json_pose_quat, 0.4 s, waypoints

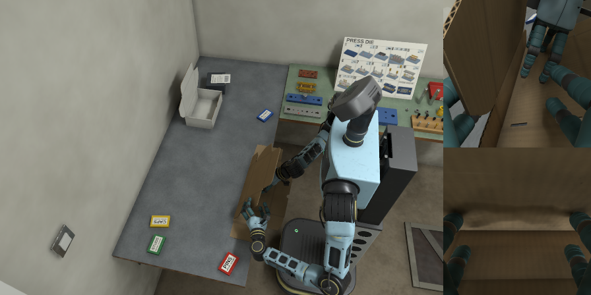R 377 -69 28, 72 0 -69, 0 100 0, 100, tips 18 -59 132, 19 57 131, -19 58 131, -19 -58 132. L 362 92 87, 25 -96 -13, -85 -15 -51, 60, tips 19 38 131, 19 -38 131, -19 -38 132, -19 38 131. Base. Camera 249 813 1462, 19 -58 -79, -97 -24 -6
{"right": {"position": [0.377, -0.069, 0.028], "rotation": [0.392, 0.001, 0.920, 0.000], "gripper": 0.100, "thumb": [0.018, -0.059, 0.132], "index": [0.019, 0.057, 0.131], "middle": [-0.019, 0.058, 0.131], "ring": [-0.019, -0.058, 0.132]}, "left": {"position": [0.362, 0.092, 0.087], "rotation": [0.250, 0.449, -0.602, 0.611], "gripper": 0.060, "thumb": [0.019, 0.038, 0.131], "index": [0.019, -0.038, 0.131], "middle": [-0.019, -0.038, 0.132], "ring": [-0.019, 0.038, 0.131]}, "base": [0.000, 0.000, 0.000]}

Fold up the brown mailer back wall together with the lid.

{"right": {"position": [0.380, -0.071, 0.018], "rotation": [0.386, 0.000, 0.922, 0.000], "gripper": 0.085, "thumb": [0.018, -0.050, 0.133], "index": [0.019, 0.043, 0.133], "middle": [-0.019, 0.044, 0.133], "ring": [-0.019, -0.044, 0.134]}, "left": {"position": [0.340, 0.093, 0.064], "rotation": [0.128, 0.389, -0.644, 0.646], "gripper": 0.059, "index": [0.019, -0.037, 0.131], "middle": [-0.019, -0.035, 0.132], "ring": [-0.019, 0.039, 0.131]}}
